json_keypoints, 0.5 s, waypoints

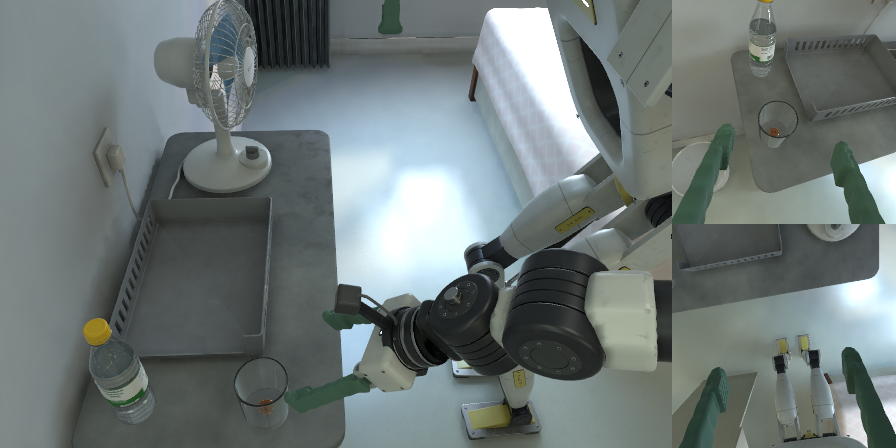R 433 23 470, 0 0 -100, 0 -100 0, 124. L 548 469 202, 63 -32 -71, -40 -92 6, 108. Camera 543 843 801, -3 -72 -69, -100 4 0
{"right": {"points": [432.5, 23.0, 590.4, 432.8, 95.1, 470.5, 432.8, -48.9, 470.3]}, "left": {"points": [472.7, 507.1, 287.3, 522.7, 410.3, 205.9, 573.6, 527.6, 198.4]}}

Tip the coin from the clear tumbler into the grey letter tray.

{"right": {"points": [432.7, 23.4, 590.2, 432.9, 95.4, 470.2, 432.9, -48.6, 470.2]}, "left": {"points": [494.7, 512.3, 212.6, 551.9, 405.7, 150.4, 615.6, 516.8, 150.6]}}
